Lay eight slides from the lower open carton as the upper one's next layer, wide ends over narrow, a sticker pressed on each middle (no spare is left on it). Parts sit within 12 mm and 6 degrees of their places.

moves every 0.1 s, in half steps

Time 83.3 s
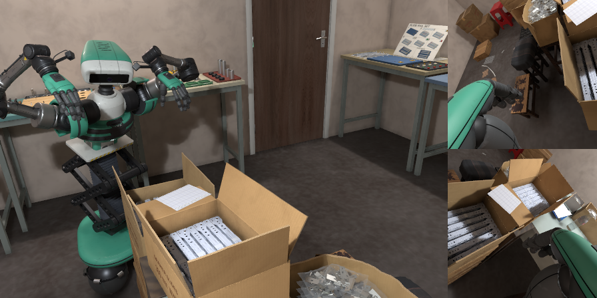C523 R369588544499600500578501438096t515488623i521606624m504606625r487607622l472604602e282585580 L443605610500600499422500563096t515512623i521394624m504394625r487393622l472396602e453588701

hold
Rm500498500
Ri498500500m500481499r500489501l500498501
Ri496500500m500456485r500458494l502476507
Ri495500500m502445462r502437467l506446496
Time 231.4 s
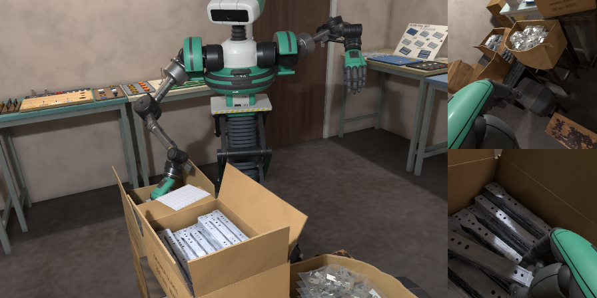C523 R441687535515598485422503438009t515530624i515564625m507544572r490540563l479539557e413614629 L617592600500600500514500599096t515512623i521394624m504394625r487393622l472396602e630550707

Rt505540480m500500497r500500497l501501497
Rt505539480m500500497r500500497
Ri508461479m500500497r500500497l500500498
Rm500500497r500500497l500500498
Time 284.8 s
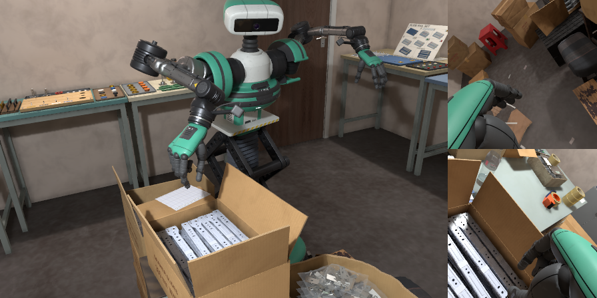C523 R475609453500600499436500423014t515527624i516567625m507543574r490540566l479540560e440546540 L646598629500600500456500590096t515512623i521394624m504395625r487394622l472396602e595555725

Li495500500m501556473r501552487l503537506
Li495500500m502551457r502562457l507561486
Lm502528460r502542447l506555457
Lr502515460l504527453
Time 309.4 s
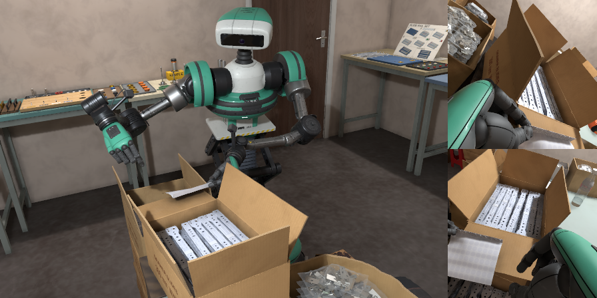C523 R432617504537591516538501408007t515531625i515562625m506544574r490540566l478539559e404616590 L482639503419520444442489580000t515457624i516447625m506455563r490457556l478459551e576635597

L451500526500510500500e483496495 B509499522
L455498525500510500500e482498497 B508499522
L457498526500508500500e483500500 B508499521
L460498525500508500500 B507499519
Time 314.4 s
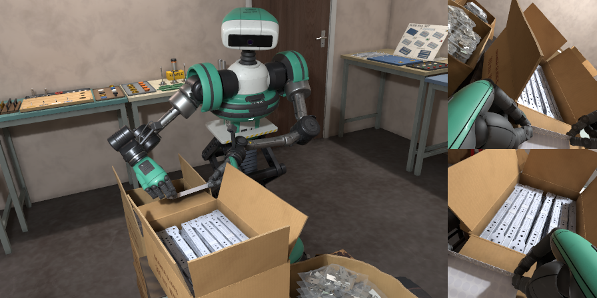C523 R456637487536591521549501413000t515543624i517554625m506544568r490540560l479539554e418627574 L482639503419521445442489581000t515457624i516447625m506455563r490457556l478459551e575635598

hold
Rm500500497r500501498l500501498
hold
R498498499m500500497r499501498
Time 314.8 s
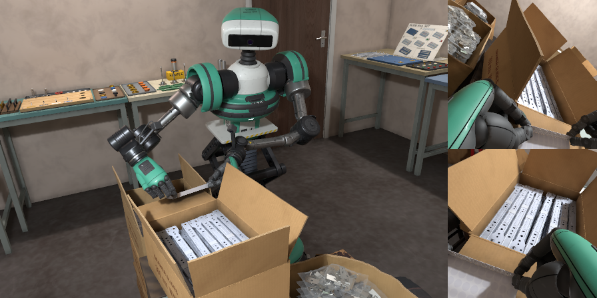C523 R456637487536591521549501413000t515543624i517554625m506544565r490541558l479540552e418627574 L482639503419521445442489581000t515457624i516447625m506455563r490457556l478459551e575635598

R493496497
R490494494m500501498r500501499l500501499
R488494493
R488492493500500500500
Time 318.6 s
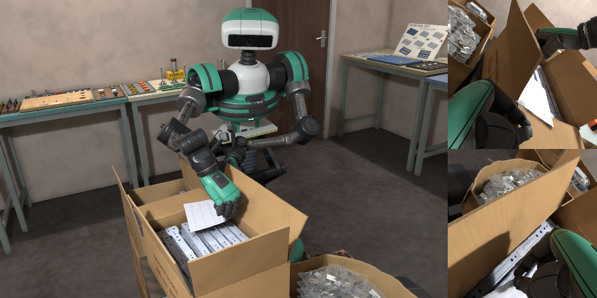C523 R496638459493598519575517437000t513543624i517553625m506545563r489543556l478541551e453610539 L482639503419521445442489581000t515457624i516447625m506455563r490457556l478459551e575635598

R468478498501512492500
R459474501501516492500
R460476503499516491500
R458476503499516491500
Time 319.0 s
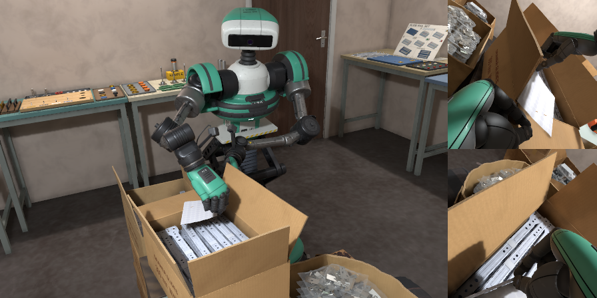C523 R489634459501598519569513429000t513543624i517553625m506545563r489543556l478541551e447610541 L482639503419521445442489581000t515457624i516447625m506455563r490457556l478459551e575635598

R457478504500516489500
R458478507500516489500
R458482509497518490500
R457482511498518488500t507510497i501491497
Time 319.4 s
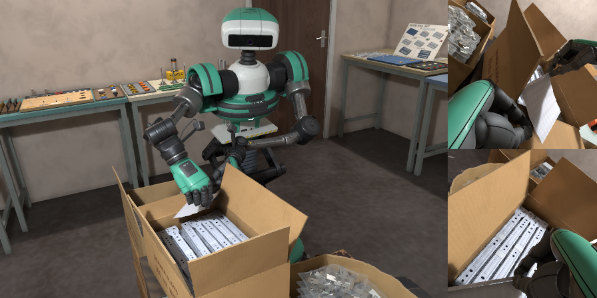C523 R480629460511598517561507421000t514543624i517553625m506545563r489543556l478541551e439611545 L482639503419521445442489581000t515457624i516447625m506455563r490457556l478459551e575635598

R459484511498518488500
R474490507
R490496503
hold
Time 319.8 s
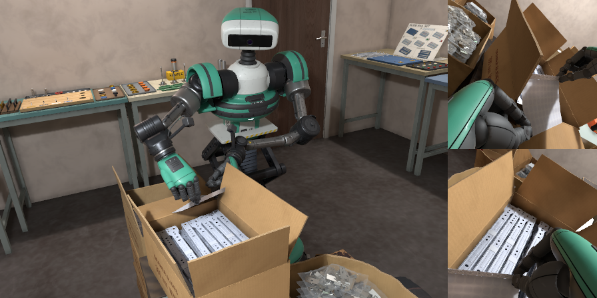C523 R475627462517597515555503416000t516543624i517554625m506545563r489543556l478541551e434612548 L482639503419521445442489581000t515457624i516447625m506455563r490457556l478459551e575635598

hold
hold
hold
R486498507500504496500
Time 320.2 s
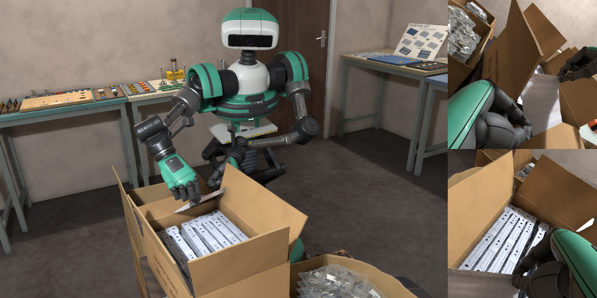C523 R475627462517597515555503416000t516543624i517554625m506545563r489543556l478541551e434612548 L482639503419521445442489581000t515457624i516447625m506455563r490457556l478459551e575635598

R472496515501508492500
R465496518502508490500
R466498521502506490500
R467502523504506491500
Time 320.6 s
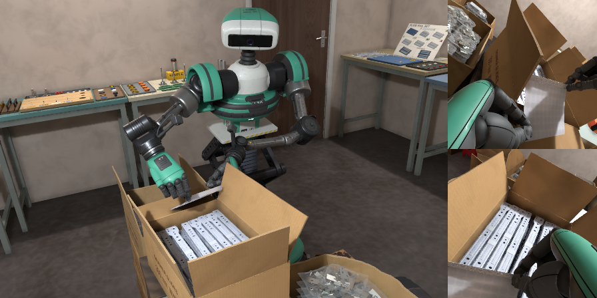C523 R468627466525596515550501414000t516543624i517554625m506545563r489543556l478541551e428613553 L482639503419521445442489581000t515457624i516447625m506455563r490457556l478459551e575635598

R471504525503506493500
R474506526503504493500
R476510527503502493500
R476510527505502493500
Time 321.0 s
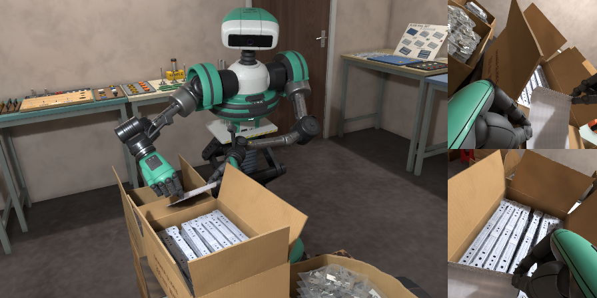C523 R463628471531594516548500412000t516543624i517554625m506545563r489543556l478541551e422615560 L482639503419521445442489581000t515457624i516447625m506455563r490457556l478459551e575635598

R479510526505502493500
R487506516503502497500
hold
hold
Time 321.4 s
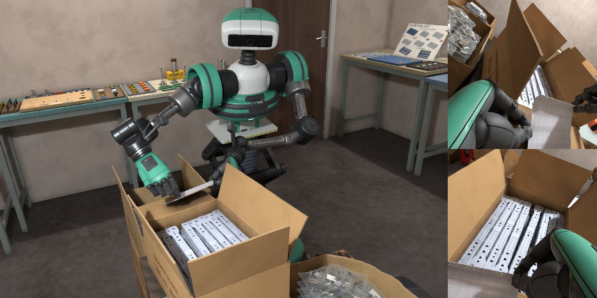C523 R461630474533593518547500412000t516543624i517554625m506545563r489543556l478541551e420616563 L482639503419521445442489581000t515457624i516447625m506455563r490457556l478459551e575635598

hold
R487506506501504498500 Lt501493498i501507498
R475512509499508497500 Lt500501500i500501500
R472516515500510496500 Li500499500
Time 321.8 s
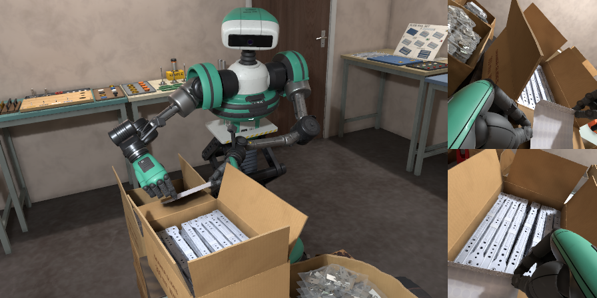C523 R457631475535592516543499410000t516543624i517554625m506545563r489543556l478541551e418617565 L482639503419521445442489581000t514459625i516446626m506455563r490457556l478459551e575635598

R477516521500510496500 Lt500501500i500499500
R481516527499510497500 Lt501501500i500498500
R482516527501510498500 Lt500502500i499497500
R482516527501508498500 Lt500508500i499493499m500502503r500502504l500500502
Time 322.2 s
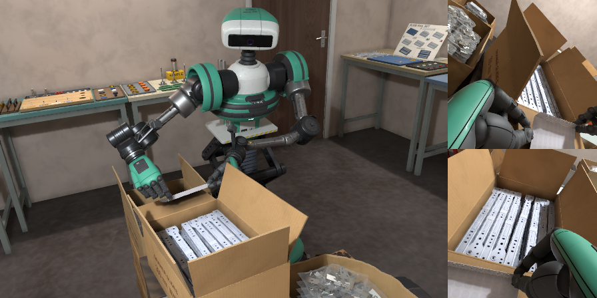C523 R454634480538592513537498407000t516543624i517554625m506545563r489543556l478541551e417623572 L482639503419521445442489581000t515460625i516445626m506455563r490457556l478459551e575635598

R482516527501508498500 Lt500507500m500501504r500501504l500501503
R482516529501508498500 Lm500501508r500502507l501502506
R482514527499508497500 Lr500500504
R489510517 Lm500499504r500500504l500500503
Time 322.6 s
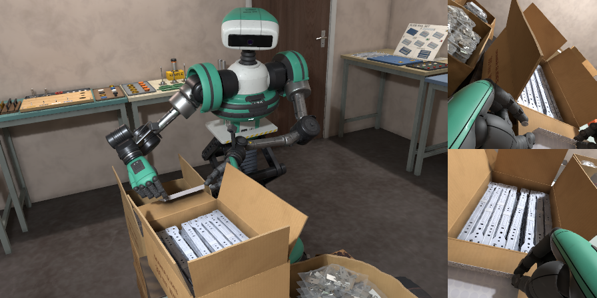C523 R450638486541591510530496405000t516543624i517554625m506545563r489543556l478541551e417629580 L482639503419520445442489581004t515467624i515438625m506456571r490459563l479461557e575635598

Lm500500502r500500502l500500502
Lm500500502r500500502l500500502
hold
Lm500500502r500501501
Lr500501501
R502498501
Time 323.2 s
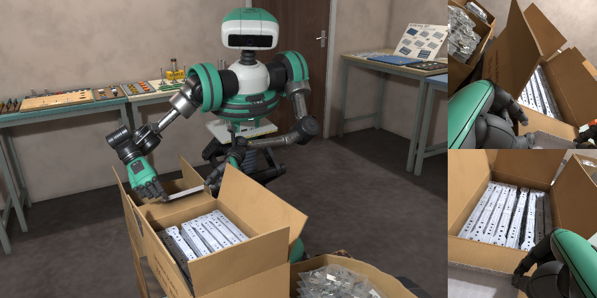C523 R450638486541591510531497405000t516543624i517554625m506545563r489543556l478541551e417630580 L482639503419521445442489581004t515467624i515438625m507456574r490459565l478460559e575635598

Lr500500501
R502498501
hold
hold
R510498506t504510496 L502498501
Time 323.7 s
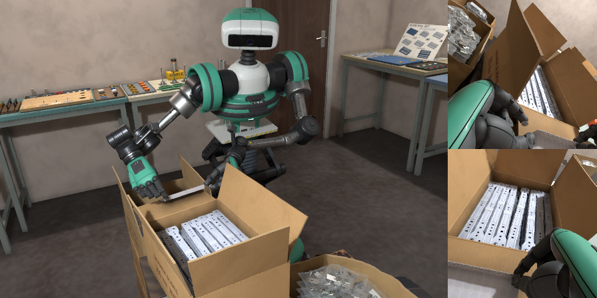C523 R450638486541591510531497405000t516543624i517554625m506545563r489543556l478541551e417630580 L482639503419521445442489581004t515467624i515438625m507456574r490460566l478460559e575635598

R520498510
R524498514
R523498513
R514498508
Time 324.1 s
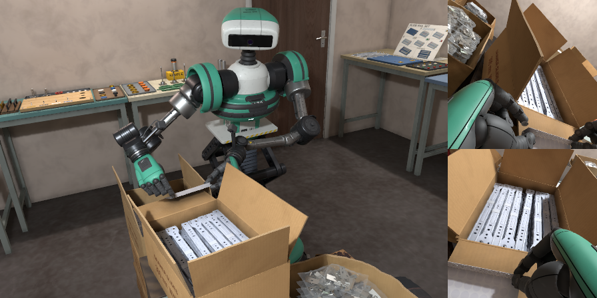C523 R455638489540591510531497405000t516543624i517554625m506545563r489543556l478541551e418632582 L483639503419520445442489581004t515467624i515438625m507456574r490460566l478460559e576635598

R506500502
hold
hold
Lt500497500i500501501
Lt500495500i500503501
